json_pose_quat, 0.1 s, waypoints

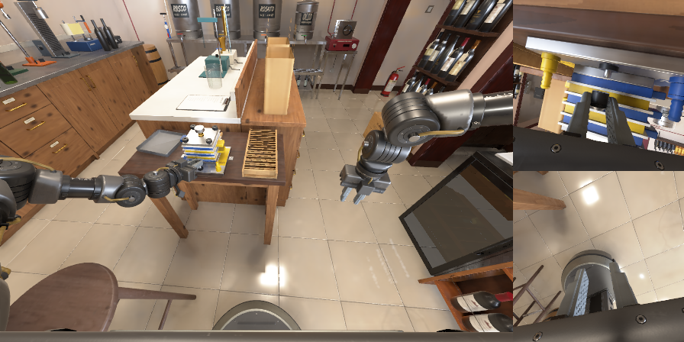R 451 -300 945, 0 0 -100, -26 -97 0, 30. L 680 260 889, 87 -35 -34, 37 93 0, 21. Base. Head 0 46. Camera 131 0 1401, 70 0 -72, 0 -100 0
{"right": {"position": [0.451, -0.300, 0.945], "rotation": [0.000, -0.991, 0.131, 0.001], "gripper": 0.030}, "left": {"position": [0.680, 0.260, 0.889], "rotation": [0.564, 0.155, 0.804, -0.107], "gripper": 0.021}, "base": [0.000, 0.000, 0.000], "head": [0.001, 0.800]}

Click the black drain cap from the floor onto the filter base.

{"right": {"rotation": [0.001, -0.990, 0.138, 0.002]}, "left": {"position": [0.685, 0.259, 0.883], "rotation": [0.564, 0.156, 0.804, -0.106], "gripper": 0.000}, "base": [-0.001, 0.000, 0.000], "head": [-0.014, 0.800]}
